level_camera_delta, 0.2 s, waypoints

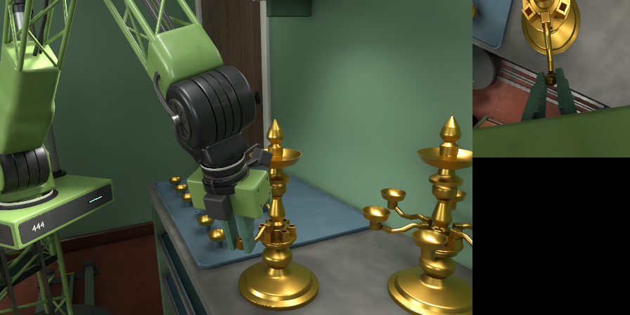R -3 288 524, 14 96 23, 87 -1 -49, 17. Base. Camera 1170, -1 25 97, 100 5 0

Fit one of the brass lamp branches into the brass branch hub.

R500503500500500500490 B500500500
